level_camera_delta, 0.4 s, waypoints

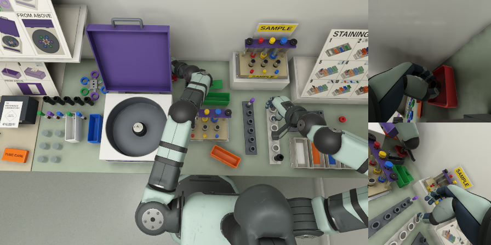R 307 804 241, -1 100 0, -24 0 97, 33, tips 13 17 105, 20 62 106, 5 62 106, -8 34 55. L -69 1002 503, -35 93 2, 48 20 -85, 17, tips 13 -23 104, 20 -53 105, 5 -52 105, -8 -36 47. Base. Camera 1036, 0 97 25, 100 0 0

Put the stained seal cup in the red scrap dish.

R500500500500500500501t500500500i500501500m500500500r500500500 L499508500500500500485t501488497i499505499m500506497r500501501 B500500500
